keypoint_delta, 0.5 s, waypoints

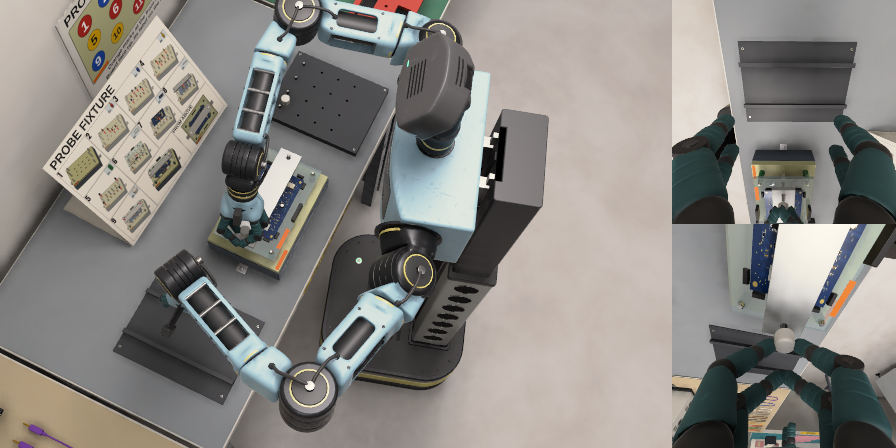R -137 1521 556, -6 94 -34, 98 0 -18, 15, tips 19 -15 131, 19 17 131, -19 5 127, -19 -6 127. L -217 1495 395, 0 100 0, -90 0 43, 103, tips 19 60 131, 19 -60 131, -19 -60 131, -19 60 132. Base. Camera 1672, 4 93 36, 100 -4 0

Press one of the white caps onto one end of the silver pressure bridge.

R499510499516500497486500502t500515494i500473486m500487493r500513493 Lt500499500i500500500m500500500r500499500 B500500500
